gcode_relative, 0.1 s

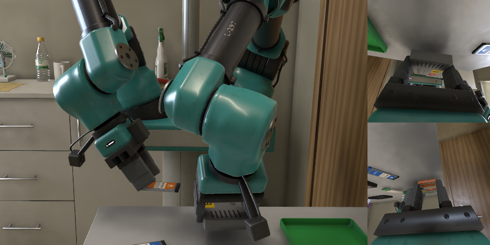R 578 -74 73, 6 57 -82, -100 9 -1, 33. L 661 60 53, -50 -6 -87, 11 -99 1, 69. Camera 1297 6 345, -97 -2 -23, -2 100 1

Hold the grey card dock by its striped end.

T1 G91 G1 X0.1 Y0.8 Z0.2 A0.0 B0.0 C0.0 S0.6
T2 G91 G1 X0.4 Y-4.1 Z3.0 A-0.3 B-0.1 C-3.1 S59.3
